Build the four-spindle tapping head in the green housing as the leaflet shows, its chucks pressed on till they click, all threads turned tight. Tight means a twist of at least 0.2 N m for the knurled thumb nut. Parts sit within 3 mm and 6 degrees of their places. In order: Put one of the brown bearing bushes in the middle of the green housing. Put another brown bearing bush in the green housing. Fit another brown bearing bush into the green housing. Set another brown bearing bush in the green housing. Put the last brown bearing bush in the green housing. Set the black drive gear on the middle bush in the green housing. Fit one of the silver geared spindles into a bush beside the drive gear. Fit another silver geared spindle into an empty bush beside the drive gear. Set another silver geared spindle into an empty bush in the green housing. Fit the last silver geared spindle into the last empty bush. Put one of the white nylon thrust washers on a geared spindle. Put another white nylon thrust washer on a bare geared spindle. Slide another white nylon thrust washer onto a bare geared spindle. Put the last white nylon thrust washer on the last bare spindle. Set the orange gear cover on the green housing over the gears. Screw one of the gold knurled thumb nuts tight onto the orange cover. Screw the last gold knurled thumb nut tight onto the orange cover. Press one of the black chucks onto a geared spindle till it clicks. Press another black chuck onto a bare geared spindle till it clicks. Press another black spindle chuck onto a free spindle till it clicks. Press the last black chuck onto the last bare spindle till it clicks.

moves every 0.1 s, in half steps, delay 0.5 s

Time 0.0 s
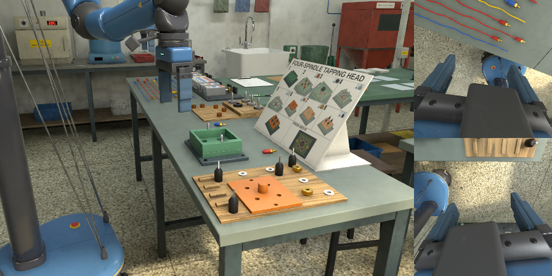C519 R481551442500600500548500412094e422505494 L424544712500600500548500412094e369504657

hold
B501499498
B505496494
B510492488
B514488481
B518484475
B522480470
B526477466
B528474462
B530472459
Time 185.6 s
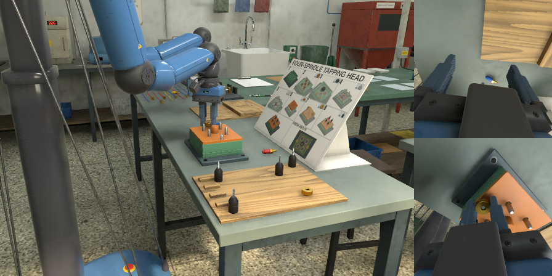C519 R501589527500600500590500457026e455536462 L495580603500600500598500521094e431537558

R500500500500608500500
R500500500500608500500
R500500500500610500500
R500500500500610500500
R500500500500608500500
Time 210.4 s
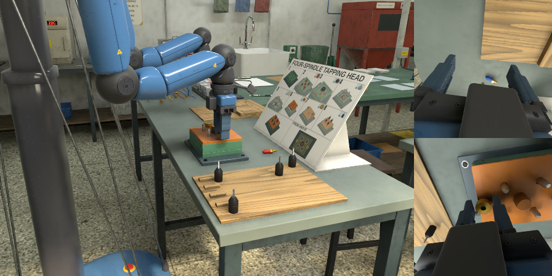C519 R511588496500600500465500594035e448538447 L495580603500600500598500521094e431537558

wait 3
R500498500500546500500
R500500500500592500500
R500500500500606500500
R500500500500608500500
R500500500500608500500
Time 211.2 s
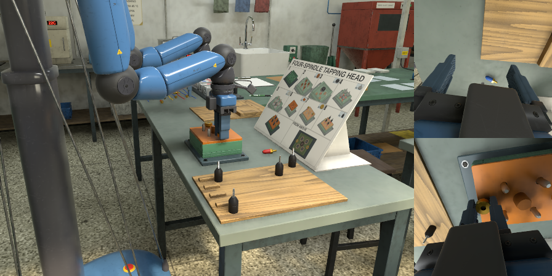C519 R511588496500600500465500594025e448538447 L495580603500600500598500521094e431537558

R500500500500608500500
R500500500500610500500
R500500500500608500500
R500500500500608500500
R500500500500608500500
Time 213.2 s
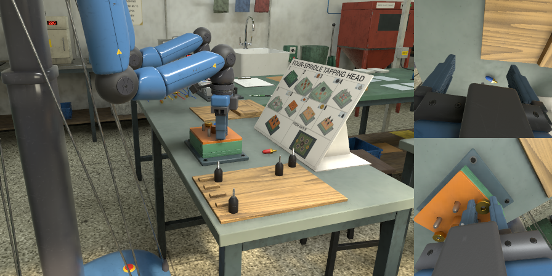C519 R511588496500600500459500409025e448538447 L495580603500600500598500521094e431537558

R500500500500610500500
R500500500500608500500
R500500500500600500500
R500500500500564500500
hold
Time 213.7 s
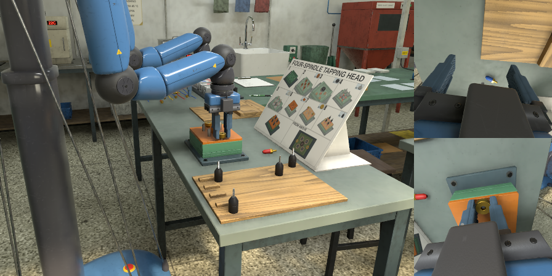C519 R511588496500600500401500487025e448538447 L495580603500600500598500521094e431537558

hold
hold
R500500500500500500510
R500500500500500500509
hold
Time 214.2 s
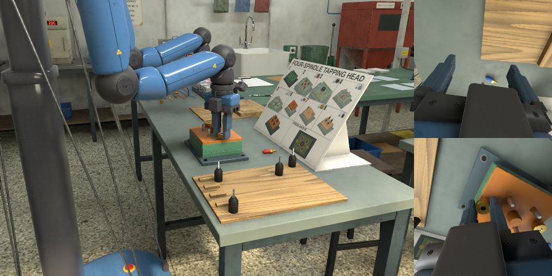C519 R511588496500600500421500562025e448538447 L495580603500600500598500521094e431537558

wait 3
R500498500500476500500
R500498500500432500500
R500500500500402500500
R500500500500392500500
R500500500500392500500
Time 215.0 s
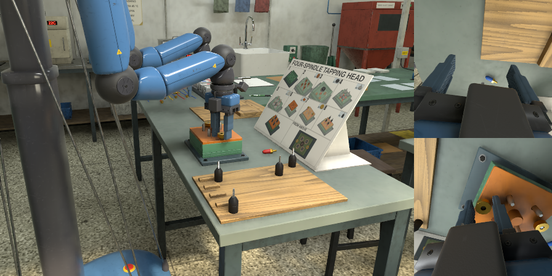C519 R511588496500600500422500562034e448538447 L495580603500600500598500521094e431537558

R500498500500392500500
R500498500500392500500
R500500500500392500500
R500500500500392500500
R500500500500390500500
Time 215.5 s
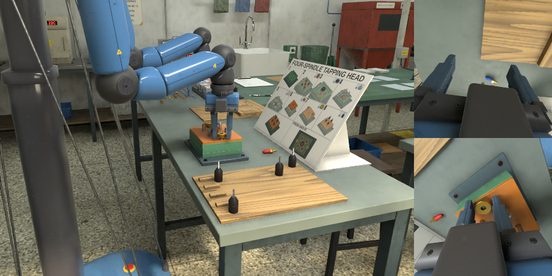C519 R511588496500600500400500492034e448538447 L495580603500600500598500521094e431537558

R500500500500392500500
R499500498500392500500
R499498498500392500500
R500498500500392500500
R500500500500392500500
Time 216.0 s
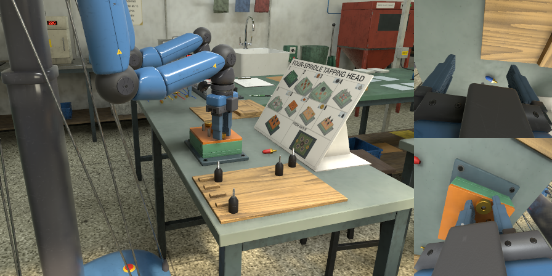C519 R511588496500600500454500411034e448538447 L495580603500600500598500521094e431537558

R500500500500390500500
R500500500500390500500
R500500500500392500500
R500500500500392500500
R498500501499392498500
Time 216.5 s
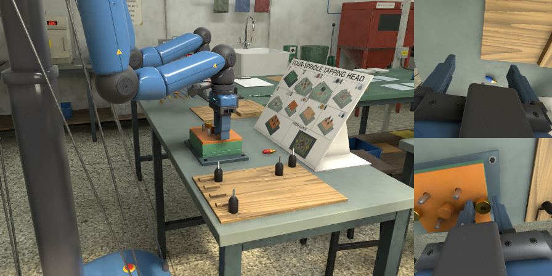C519 R511588496500600500552500415034e448538447 L495580603500600500598500521094e431537558

R498498501500392497500
R500498500500392500500
R499500498500390500500
R500500500500390500500
R500500500500392500500
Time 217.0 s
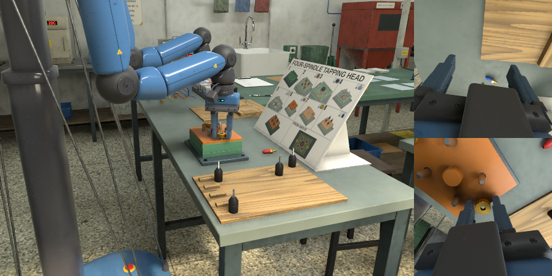C519 R511588496500600500600500501034e448538448 L495580603500600500598500521094e431537558

R500500500500392500500
R500500500500392500500
R500500500500392500500
R500498500500416500500
R500498500500460500500
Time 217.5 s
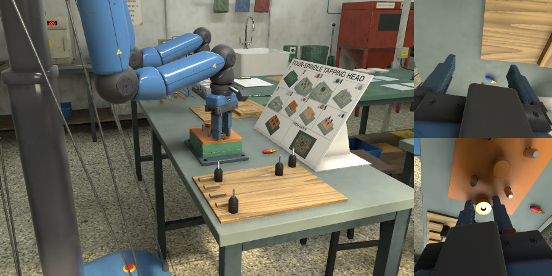C519 R511588496500600500551500586034e448538447 L495580603500600500598500521094e431537558

hold
hold
R499500498500500500466
hold
R500500500
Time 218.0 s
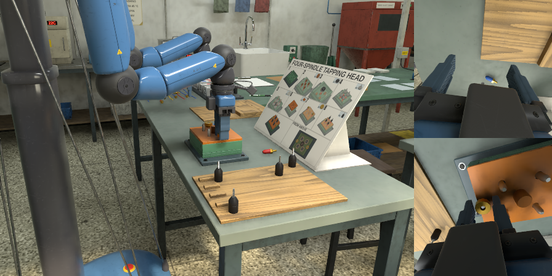C519 R511588496500600500466500594034e448538448 L495580603500600500598500521094e431537558

hold
hold
hold
hold
hold
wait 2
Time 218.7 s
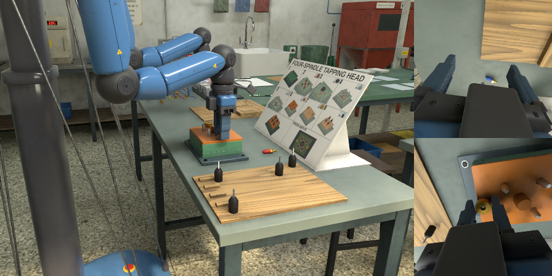C519 R511588496500600500465500594026e448538447 L495580603500600500598500521094e431537558

R500500500500546500500
R500500500500592500500
R500500500500606500500
R500500500500608500500
R500500500500608500500
R498500501500608500500
R498500501500608500500
R500500500500610500500
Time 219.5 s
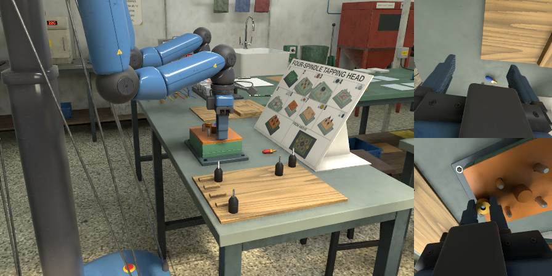C519 R511588496500600500508500600025e448538447 L495580603500600500598500521094e431537558

R500500500500610500500
R500500500500608500500
R500500500500608500500
R500500500500608500500
R500500500500608500500
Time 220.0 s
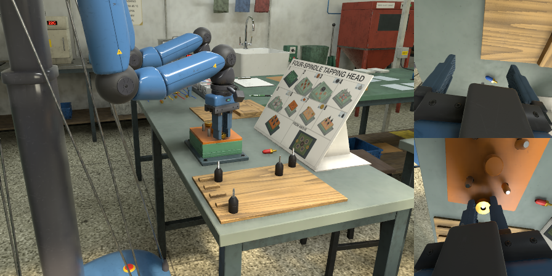C519 R511588496500600500589500545025e448538447 L495580603500600500598500521094e431537558

R500500500500610500500
R500500500500610500500
R500500500500608500500
R500500500500608500500
R500500500500608500500
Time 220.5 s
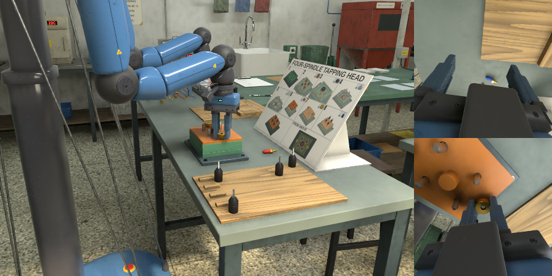C519 R511588496500600500585500448025e448538447 L495580603500600500598500521094e431537558

R500500500500608500500
R500500500500610500500
R500500500500610500500
R500500500500608500500
R500500500500608500500
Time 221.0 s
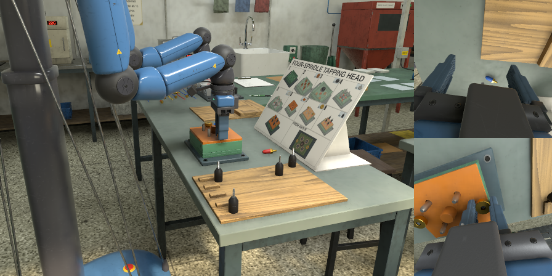C519 R511589496500600500499500400025e448538447 L495580603500600500598500521094e431537558

R500500500500608500500
R500500500500608500500
R500500500500610500500
R500500500500610500500
R500500500500600500500
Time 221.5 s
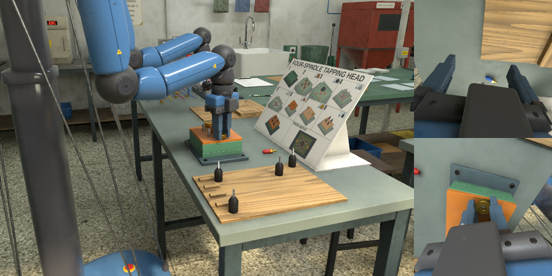C519 R511589496500600500414500449025e448538447 L495580603500600500598500521094e431537558

R500500500500562500500
R500500500500522500500
hold
hold
R500500500500500500510
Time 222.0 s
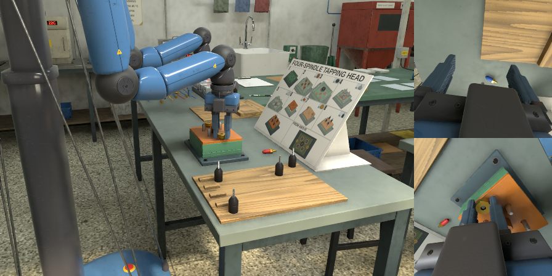C519 R511589496500600500411500547025e448538447 L495580603500600500598500521094e431537558

R500500500500500500509
hold
hold
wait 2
R500500500500492500500
R500500500500454500500
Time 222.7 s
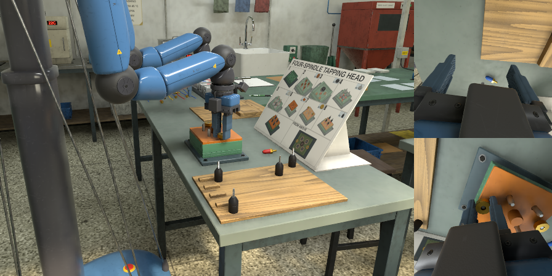C519 R511589496500600500422500562025e448538447 L495580603500600500598500521094e431537558

R500498500500414500500
R500498500500396500500
R500500500500392500500
R500500500500392500500
R499500498500390500500
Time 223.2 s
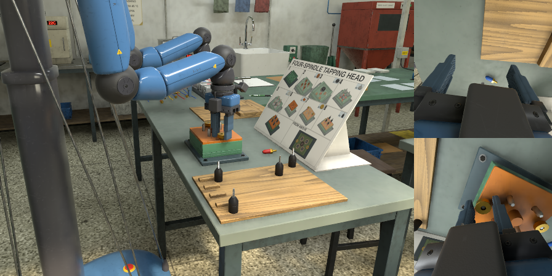C519 R511589496500600500417500556034e448538447 L495580603500600500598500521094e431537558

R499500498500390500500
R500500500500392500500
R500498500500392500500
R500498500500390500500
R498500501500390500500
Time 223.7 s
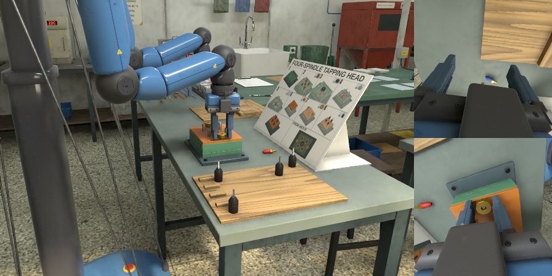C519 R511589496500600500407500463034e448538447 L495580603500600500598500521094e431537558

R498500501500392500500
R500500500500392500500
R500500500500390500500
R500500500500390500500
R500500500500392500500
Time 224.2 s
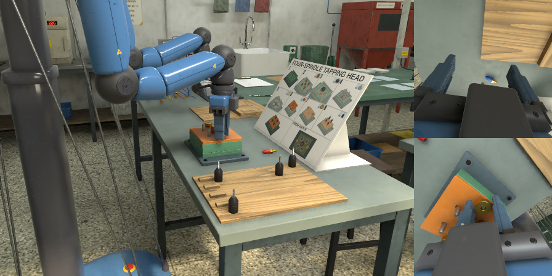C519 R511589496500600500485500401034e448538447 L495580603500600500598500521094e431537558

R500498500500392500500
R500498500500392500500
R500500500500392500500
R499500498499390498500
R499500498499390498500
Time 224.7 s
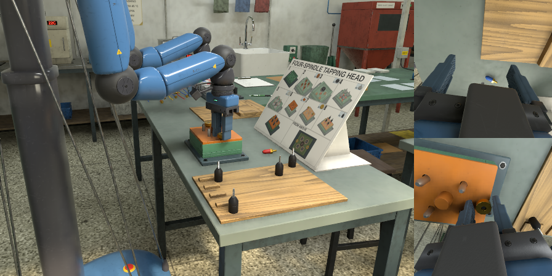C519 R511589496500600500577500436034e448538447 L495580603500600500598500521094e431537558

R500500500500392500500
R500500500500392500500
R500498500500392500500
R500498500500392500500
R500500500500390500500
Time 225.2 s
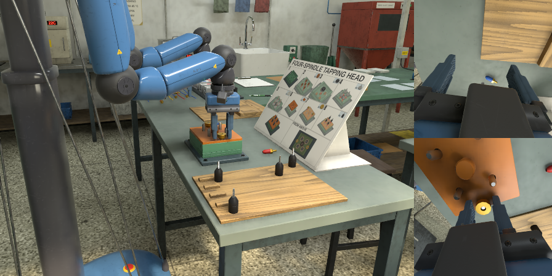C519 R511589496500600500594500533034e448538447 L495580603500600500598500521094e431537558

R500500500500390500500
R500500500500398500500
R500500500500436500500
hold
hold
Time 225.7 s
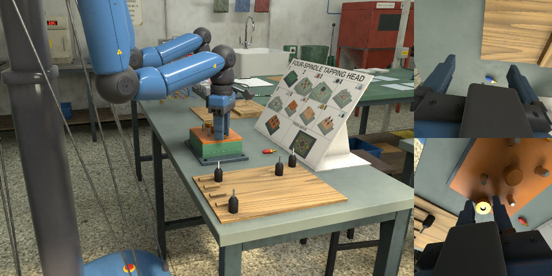C519 R511589496500600500521500598034e448538447 L495580603500600500598500521094e431537558

R500498500500500500466
hold
hold
hold
hold
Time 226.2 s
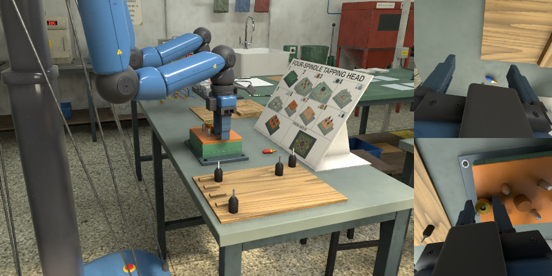C519 R511589496500600500462500593034e448538447 L495580603500600500598500521094e431537558

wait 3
R500500500503546500500
R500500500502592499500
R500500500500608500500
R498500501501608502500
R498500501500608500500
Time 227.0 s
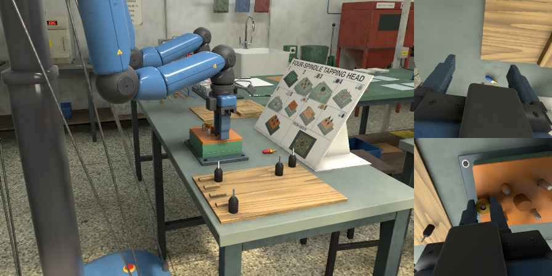C519 R511589496500600500462500593026e448538447 L495580603500600500598500521094e431537558

R498500501500610500500
R498500501501610502500
R498500501501608502500
R500500500500608500500
R500500500500610500500
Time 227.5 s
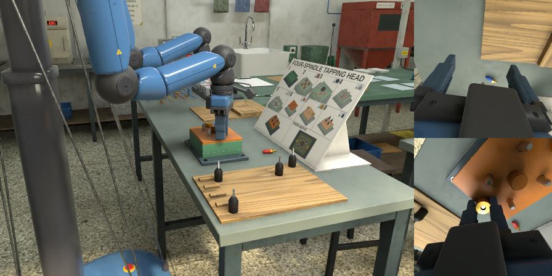C519 R511589496500600500545500589026e448538447 L495580603500600500598500521094e431537558

R500500500500610500500
R500500500500608500500
R500500500500608500500
R500500500500610500500
R501500502500610500500
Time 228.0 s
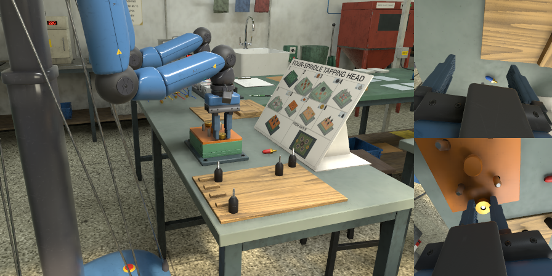C519 R511589496500600500598500518026e448538447 L495580603500600500598500521094e431537558

R501500502500608500500
R500500500500608500500
R500500500500610500500
R500500500500610500500
R500500500500608500500
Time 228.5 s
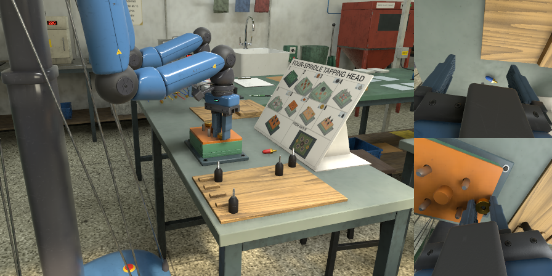C519 R511589496500600500558500418026e448538447 L495580603500600500598500521094e431537558

R500500500500608500500
R500500500500610500500
R500500500500610500500
R500500500500608500500
R500500500500608500500
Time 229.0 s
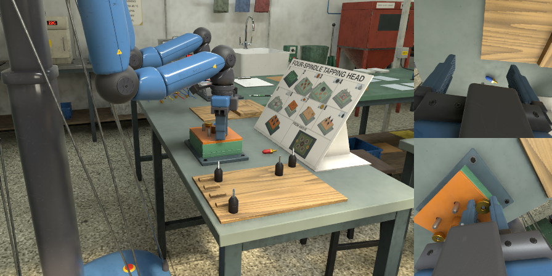C519 R511589496500600500460500408026e448538447 L495580603500600500598500521094e431537558

R500500500500610500500
R500500500500610500500
R500500500500602500500
R500500500500564500500
hold
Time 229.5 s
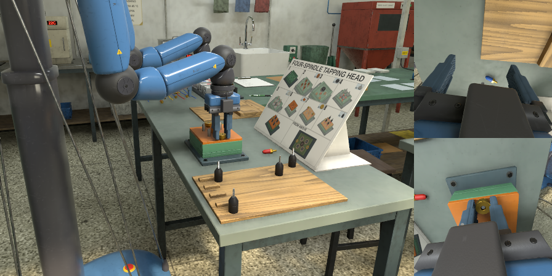C519 R511589496500600500401500487026e448538447 L495580603500600500598500521094e431537558

hold
hold
R500500500500500500510
R500500500500500500509
hold
